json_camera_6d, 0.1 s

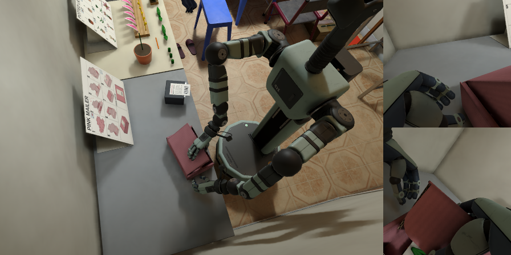R 38 129 1095, -14 72 68, -78 35 -52, 73, tips 12 3 106, 20 87 105, 5 89 105, -10 88 101. L 30 251 1080, -37 -19 91, 85 -46 25, 24, tips 12 -21 104, 18 -57 105, 4 -57 105, -11 -58 102. Base. Camera 1161, 4 -41 -91
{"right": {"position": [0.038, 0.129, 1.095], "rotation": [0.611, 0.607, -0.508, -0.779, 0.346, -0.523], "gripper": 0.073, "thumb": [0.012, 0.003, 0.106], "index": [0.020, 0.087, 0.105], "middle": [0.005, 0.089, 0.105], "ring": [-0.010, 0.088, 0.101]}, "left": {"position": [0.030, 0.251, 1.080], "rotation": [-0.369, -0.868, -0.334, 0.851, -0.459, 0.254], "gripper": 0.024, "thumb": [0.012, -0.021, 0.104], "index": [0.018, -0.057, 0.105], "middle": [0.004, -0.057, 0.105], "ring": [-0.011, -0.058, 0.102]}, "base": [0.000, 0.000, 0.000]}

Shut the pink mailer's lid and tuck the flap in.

{"right": {"position": [0.041, 0.127, 1.109], "rotation": [0.585, 0.615, -0.529, -0.810, 0.410, -0.419], "gripper": 0.058, "thumb": [0.015, 0.047, 0.097], "index": [0.017, 0.060, 0.108], "middle": [0.004, 0.072, 0.106], "ring": [-0.011, 0.079, 0.103]}, "left": {"position": [0.030, 0.251, 1.080], "rotation": [-0.369, -0.867, -0.333, 0.851, -0.460, 0.253], "gripper": 0.024, "thumb": [0.012, -0.022, 0.104], "index": [0.018, -0.057, 0.105], "middle": [0.003, -0.057, 0.105], "ring": [-0.010, -0.058, 0.102]}, "base": [0.000, 0.000, 0.000]}
